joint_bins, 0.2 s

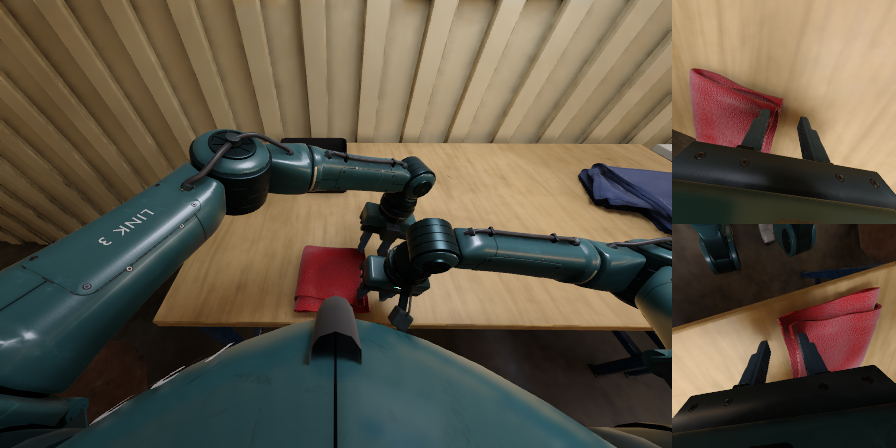R joints 59 44 -81 133 60 -80 87, 315 -77 839, 10 26 -96, 0 96 26, 40. L joints 88 -15 -109 59 99 -89 -109, 429 -87 839, -8 26 -96, -5 -96 -26, 40. Torso joints 363. Base. Head 0 48. Camera 108 0 1289, 67 0 -74, 0 -100 0

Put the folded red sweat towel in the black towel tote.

135 119 130 128 134 114 137 93 133 139 134 143 129 132 133 93 128 128 128 128 128 128
